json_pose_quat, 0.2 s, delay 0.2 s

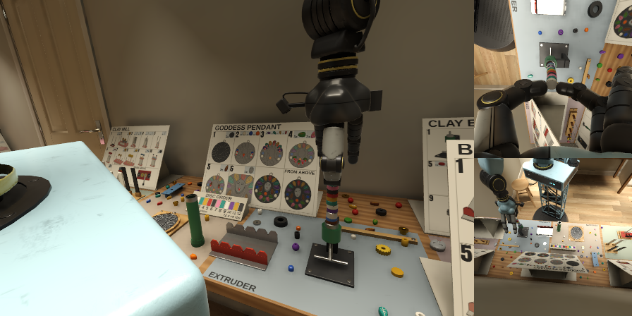R 532 39 983, 4 1 -100, 91 42 4, 12, tips 0 -21 158, 30 112 167, 0 15 160, -30 110 168. Camera 153 -163 1141, 59 77 -26, 78 -62 -8
{"arm": {"position": [0.532, 0.039, 0.983], "rotation": [0.012, 0.540, 0.841, 0.016], "gripper": 0.012, "thumb": [0.000, -0.021, 0.158], "index": [0.030, 0.112, 0.167], "middle": [0.000, 0.015, 0.160], "ring": [-0.030, 0.110, 0.168]}}

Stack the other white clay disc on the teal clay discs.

{"arm": {"position": [0.532, 0.039, 0.984], "gripper": 0.010, "thumb": [0.000, -0.020, 0.157], "index": [0.030, 0.113, 0.166], "middle": [0.000, 0.013, 0.159]}}
